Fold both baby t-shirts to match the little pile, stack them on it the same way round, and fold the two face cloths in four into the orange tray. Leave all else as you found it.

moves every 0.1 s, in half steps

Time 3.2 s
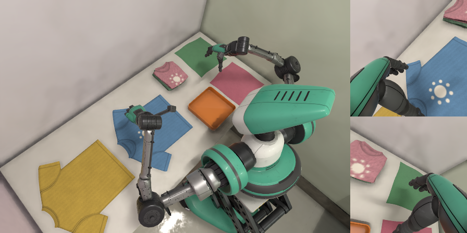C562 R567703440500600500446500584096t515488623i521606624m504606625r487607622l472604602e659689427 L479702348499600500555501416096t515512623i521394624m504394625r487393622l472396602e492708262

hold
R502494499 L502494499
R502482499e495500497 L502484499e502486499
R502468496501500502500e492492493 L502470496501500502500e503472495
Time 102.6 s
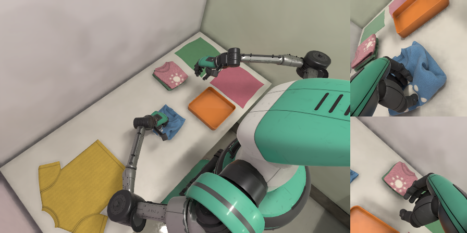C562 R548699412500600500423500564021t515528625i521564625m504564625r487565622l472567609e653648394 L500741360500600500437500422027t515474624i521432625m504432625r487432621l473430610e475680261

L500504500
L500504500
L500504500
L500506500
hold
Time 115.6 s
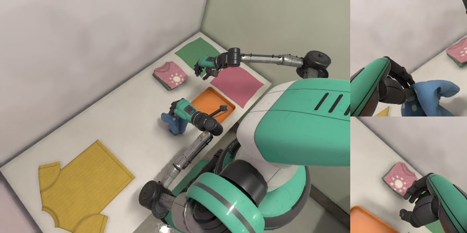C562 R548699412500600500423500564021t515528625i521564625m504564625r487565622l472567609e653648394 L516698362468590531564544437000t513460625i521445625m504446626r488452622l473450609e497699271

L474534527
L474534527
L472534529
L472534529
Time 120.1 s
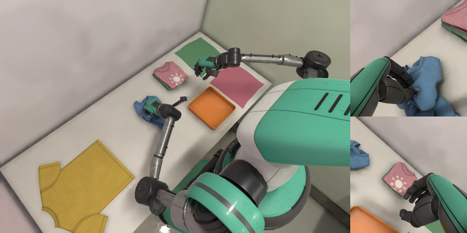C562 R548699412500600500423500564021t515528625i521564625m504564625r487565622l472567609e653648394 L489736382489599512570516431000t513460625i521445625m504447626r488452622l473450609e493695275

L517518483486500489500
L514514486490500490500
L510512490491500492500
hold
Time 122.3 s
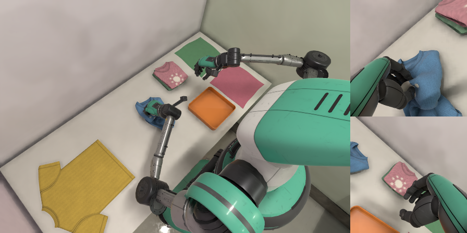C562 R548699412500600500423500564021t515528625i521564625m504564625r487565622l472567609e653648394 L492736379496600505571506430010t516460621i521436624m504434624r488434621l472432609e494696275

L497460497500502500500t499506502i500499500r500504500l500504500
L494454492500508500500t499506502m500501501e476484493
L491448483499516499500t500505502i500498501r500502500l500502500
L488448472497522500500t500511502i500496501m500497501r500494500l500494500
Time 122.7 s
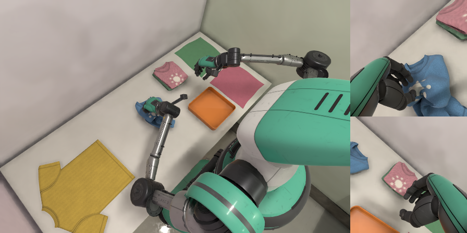C562 R548699412500600500423500564021t515528625i521564625m504564625r487565622l472567609e653648394 L491727376496600505566506425017t515466623i521434625m504435625r488437621l472435609e490693274

L487450462497524497500t500511502i500496501m500495501r500492500l500492500
L485454455497522497500
L484460454497522497500i500498500
L485466452496524499500m500499500
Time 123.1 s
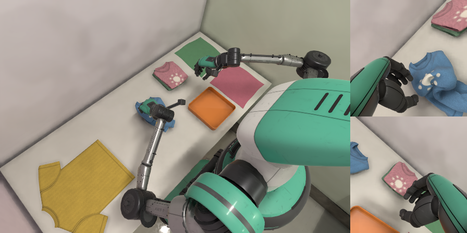C562 R548699412500600500423500564021t515528625i521564625m504564625r487565622l472567609e653648394 L488718367498600503553504415031t515476625i521430625m504430626r488430621l472428609e483689265

L486470451497524497500
L488474449499522499500
L489478448499522499500
L491478446496524499500
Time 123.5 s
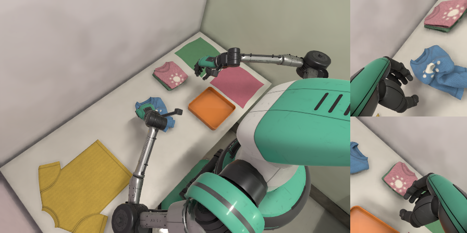C562 R548699412500600500423500564021t515528625i521564625m504564625r487565622l472567609e653648394 L486713357499600502538503408031t515477625i521430625m504430626r488429621l472428609e478685253

L491480444496524499500
L491484444497522497500
L492488445497520497500
L493492452499516499500
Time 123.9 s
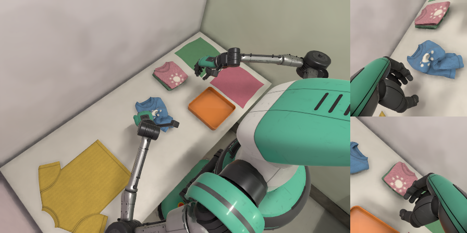C562 R548699412500600500423500564021t515528625i521564625m504564625r487565622l472567609e653648394 L485710345500600500523501403031t515477625i521430625m504430626r488429621l472428609e475679241

L494496461499514499500
L497498475499510499500
L497498489
hold
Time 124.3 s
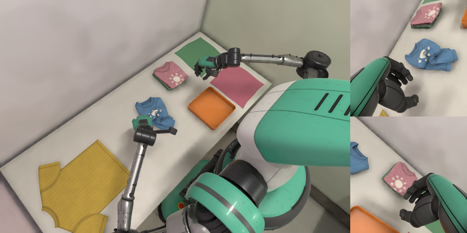C562 R548699412500600500423500564021t515528625i521564625m504564625r487565622l472567609e653648393 L484709341500600500518500402031t515477625i521430625m504430626r488429621l472428609e475675234

L500500500
hold
R496500493500498500500
R487504482500496500500
R477508469500492500500
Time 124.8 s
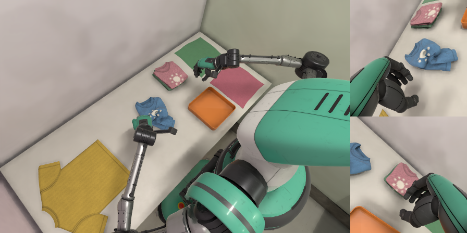C562 R546700410500600500422500562021t515528625i521564625m504564625r487565622l472567609e652649394 L485709341500600500518500402031t515477625i521430625m504430626r488429621l472428609e475675234

R468514458500488500500 L500500500
R462518450500486500500
R458522443500486500500
R455526440500484500500
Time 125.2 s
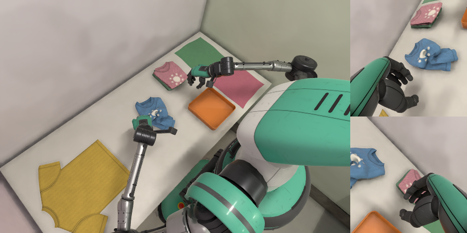C562 R538704399500600500416500555021t515528625i521564625m504564625r487565622l472567609e646657396 L485710341500600500518500402031t515477625i521430625m504430626r488429621l472428609e475675234

R455530440500482500500
R455532443500484500500
R458534443500484500500
R459536444500484500500
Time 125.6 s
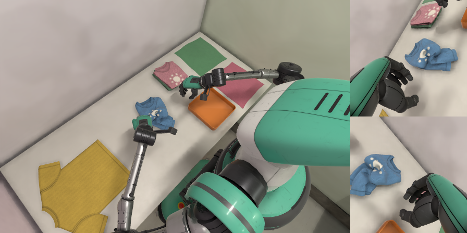C562 R530710387500600500410500544021t515528625i521564625m504564625r487565622l472567609e637667396 L484710341500600500518500402031t515477625i521430625m504430626r488429621l472428609e475675234

R459536447500482500500
R461540448500482500500
R464542451500482500500e465530494
R464546451499482501500e466528492
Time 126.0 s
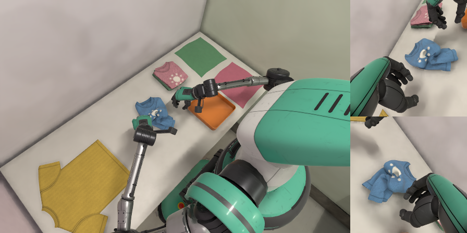C562 R522718377500600500405500533021t515528625i521564625m504564625r487565622l472567609e628675394 L484709341500600500518500402031t515477625i521430625m504430626r488429621l472428609e475675234

R464550454500482500500
R468554455500482500500
R472550459500484500500
R477542466500486503500
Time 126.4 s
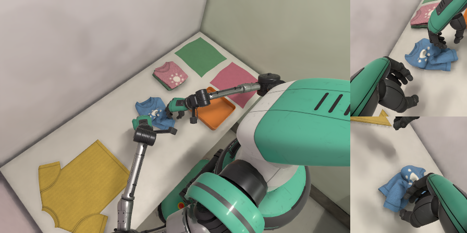C562 R516729368501600500402501521021t515528625i521564625m504564625r487565622l472567609e622682391 L484710341500600500518500402031t515477625i521430625m504430626r488429621l472428609e475675234

R481536473500490503500
R490524485500492500500
R496510493
hold
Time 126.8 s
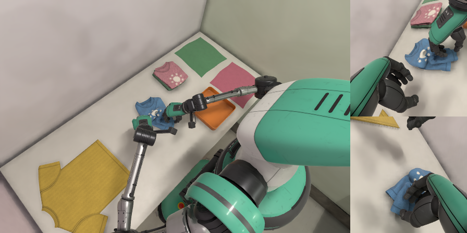C562 R514733365500600500401500516021t515528625i521564625m504564625r487565622l472567609e619684390 L484710341500600500518500402031t515477625i521430625m504430626r488429621l472428609e475675234

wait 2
R500508500501500504500
R501516499502500507500
R501520499502500510500
R501520499502502510500
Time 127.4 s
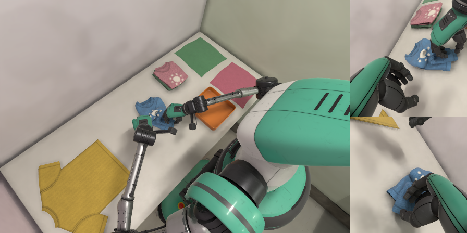C562 R514735365496600501401496516021t515528625i521564625m504564625r487565622l472567609e621685389 L484710341500600500518500402031t515477625i521430625m504430626r488429621l472428609e475675234

R503520500502502510500
R503520500502500507500
R501520499502500507500
R501518499500500508500
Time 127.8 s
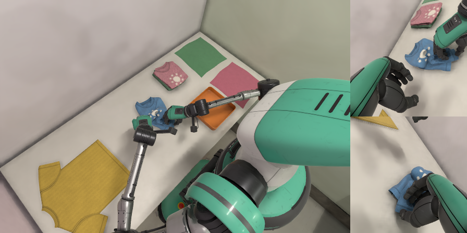C562 R514740364490600502402490517021t515528625i521564625m504564625r487565622l472567609e624687387 L484710341500600500518500402031t515477625i521430625m504430626r488429621l472428609e475675234

R501512499502500507500
hold
Rm500501500
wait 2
R500502500m500501501
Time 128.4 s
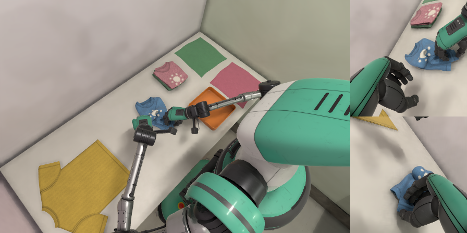C562 R514741364487599502402487517021t515528625i521564625m504565625r487565622l472567609e625687386 L484710341500600500518500402031t515477625i521430625m504430626r488429621l472428609e475675234

hold
R500504500
R500504500
R500506500
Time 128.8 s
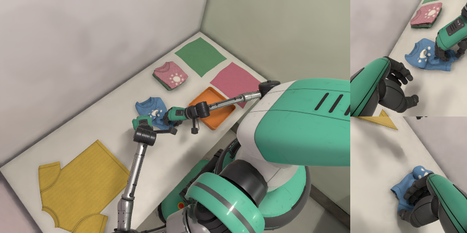C562 R514742364487599502402487517021t515529625i521564625m504565625r487565622l472567609e625687386 L485709341500600500518500402031t515477625i521430625m504430626r488429621l472428609e475675234

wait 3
R500504500i500501501
hold
hold
Ri501501500
R500504500
hold
Rt500501500
hold
hold
Rm501502500
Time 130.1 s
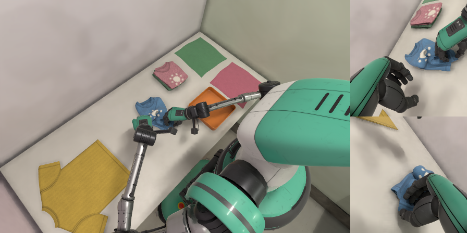C562 R514742364487599502402487517020t515529624i521564625m504564625r487565622l472567609e625688386 L485709341500600500518500402031t515477625i521430625m504430626r488429621l472428609e475675234

Rt500505500i500495500m500495500r500494500l500494500
hold
R500504500t500505500i500495500r500494500l500494500
Rt500505500i500494500m500495500r500494500l500494500
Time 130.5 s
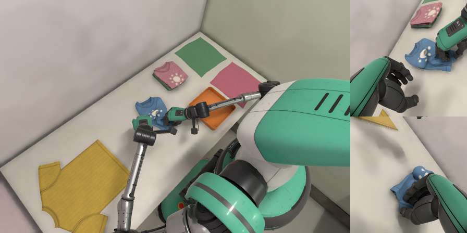C562 R514742364487599502402487517011t515534625i521560626m504560625r487559622l472561609e625688386 L484710341500600500518500402031t515477625i521430625m504430626r488429621l472428609e475675234

Rt500505500i500494500m500495500r500494500l500494500
Rt500505500i500493500m500495500r500494500l500494500
Rt500506500i499492499m500495500r500494499l501494500
Rt500506500i499492499m500495500r500494500l501494500
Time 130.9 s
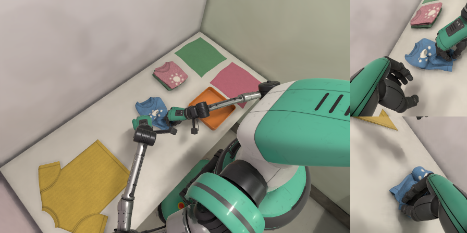C562 R513742364487599502402486517000t515539625i521554626m504555625r487551622l472553610e625688386 L485709341500600500518500402031t515477625i521430625m504430626r488429621l472428609e475675234

Rt500507499i500492498m500495500r500495500l501495500
Rt500507499m500495500
R503506500t500503499i500497499m500494500
Rt500507498i499494498m500498499
R503506500t501516494i498490496m501496497
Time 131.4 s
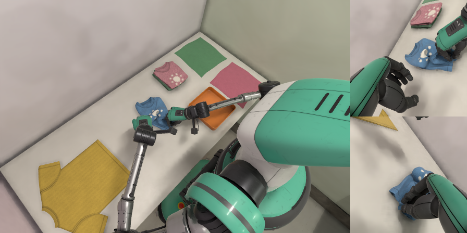C562 R513742364487599502402486517000t515539626i522553626m504552626r487547622l473549610e625688386 L485709341500600500518500402031t515477625i521430625m504430626r488429621l472428609e475675234

Rt502523491i498486495m501495496
Rt503525490i498485494m501493497
hold
R501504501
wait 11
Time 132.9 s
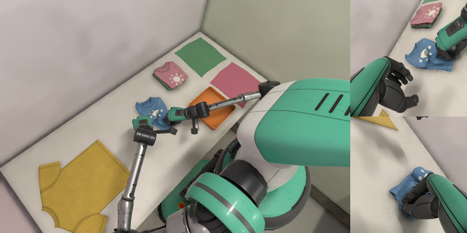C562 R514742364487599502402487517000t514540625i521553626m504552626r487547622l473549610e625688386 L485709341500600500518500402031t515477625i521430625m504430626r488429621l472428609e475675234

R501496501501500499500
R504492501504502496500
R504488501508504494500
R506482500510504493500
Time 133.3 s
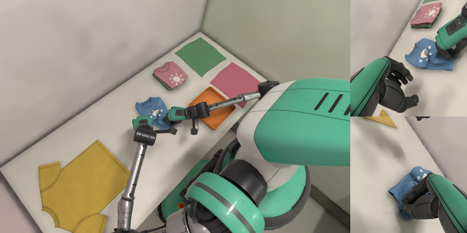C562 R514740365490599506402489518000t514540625i520553626m504552626r487547622l473549610e624688386 L484710341500600500518500402031t515477625i521430625m504430626r488429621l472428609e475675234

R506476500510504493500
R509474503513504493500
R510478504514506491500
R511480503517506491500
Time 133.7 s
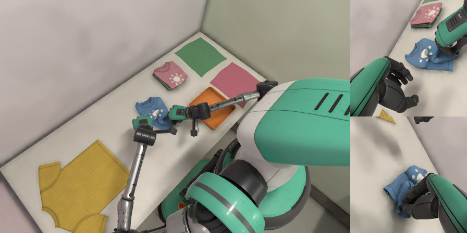C562 R516735366495599515402492521000t514540625i520553626m504552626r487547622l473549610e623688386 L484709341500600500518500402031t515477625i521430625m504430626r488429621l472428609e475675234

R514482505517508491500
R516484507520510491500
R517488508518510490500
R517490508517508491500
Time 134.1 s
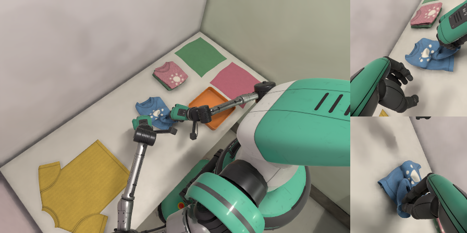C562 R520732368502596528404495526000t514541625i520553626m504552626r487547622l473549610e620689385 L484709341500600500518500402031t515477625i521430625m504430626r488429621l472428609e475675234

R516494507513506493500
R513496507511504494500
hold
Ri499484494
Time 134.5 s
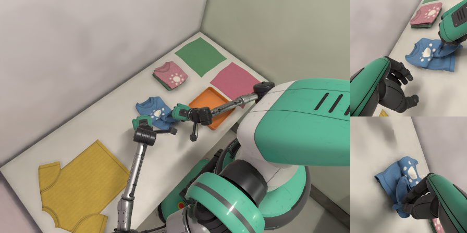C562 R522731369506594534404496528000t514541625i520553626m504552626r487547622l473549610e620689385 L484709341500600500518500402031t515477625i521430625m504430626r488429621l472428609e475675234

hold
hold
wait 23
R504498501494502503500 L504506504t500495500i500505500m500505500r500504500l500505500
R507496504487500504500 L510512510
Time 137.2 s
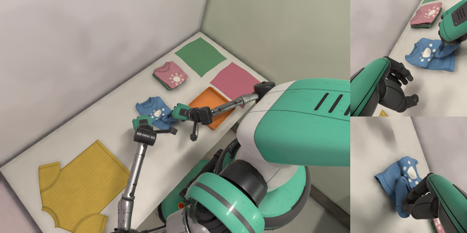C562 R522731369505595532404495529000t514541625i520552626m504552626r487547622l473549610e620689385 L485710341500600500518500402027t515474625i521432625m504432626r488431621l472430609e475676235

R510494510480500506500 L516520515r500504500
R512494511476500507500 L519524518t500494498m500502499r500503500
R513494512472500509500 L522530521t500499500m500501500
R513494512469498509500 L523532522
